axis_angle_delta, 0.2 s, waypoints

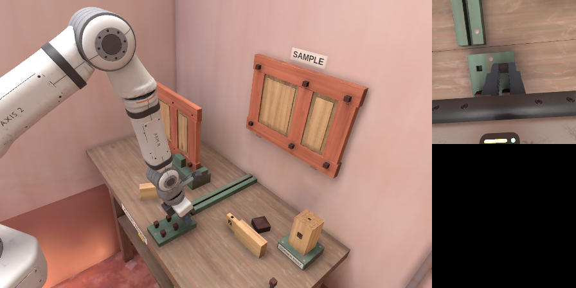R 493 -287 824, 28 -18 -94, -55 -84 -1, 13. Base. Camera -95 -546 1503, 82 24 -52, 31 -95 5

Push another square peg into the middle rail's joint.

position: 0.1 0.0 1.0; gripper: 0.0
base: 0.0 0.0 0.0
